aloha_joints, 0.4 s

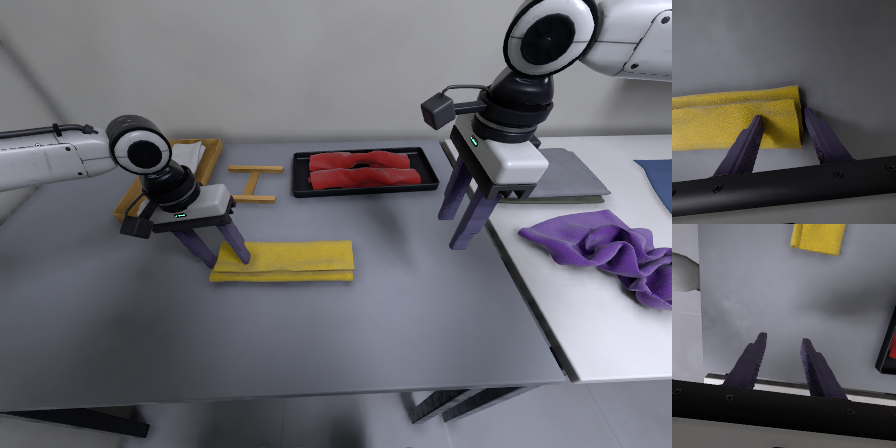R joints 113 43 -104 107 106 -87 -31, 432 -184 143, 0 0 -100, 100 4 0, 50. L joints 95 51 -105 103 95 -71 -127, 460 213 18, 1 -14 -99, -4 99 -14, 60. Torso joints 278. Base. Head 0 48. Camera 148 0 466, 67 0 -74, 0 -100 0
[1.655, 0.886, -1.837, 1.801, 1.660, -1.243, -2.216, 0.47, 1.971, 0.751, -1.820, 1.868, 1.858, -1.517, -0.534, 0.39, 0.278, 0.000, 0.000, 0.000, -0.001, 0.839]

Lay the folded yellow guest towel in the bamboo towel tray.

[1.624, 0.937, -1.812, 1.792, 1.704, -1.197, -2.291, 0.42, 1.970, 0.750, -1.820, 1.865, 1.859, -1.517, -0.536, 0.39, 0.278, 0.000, 0.000, 0.000, -0.001, 0.838]
